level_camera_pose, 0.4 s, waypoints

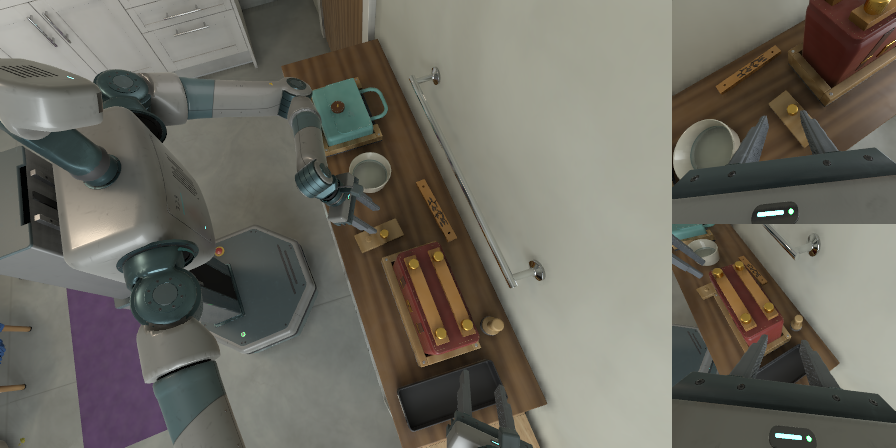R 250 786 -72, 25 77 59, 92 0 -39, 60. L 50 930 350, 56 82 -9, -16 1 -99, 60. Base. Camera 1015, -6 94 34, 100 6 0
R562696232525577559592500461060 L512732337556582491484501401060 B500500500

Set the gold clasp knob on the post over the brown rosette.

L513733333557582490482500402060
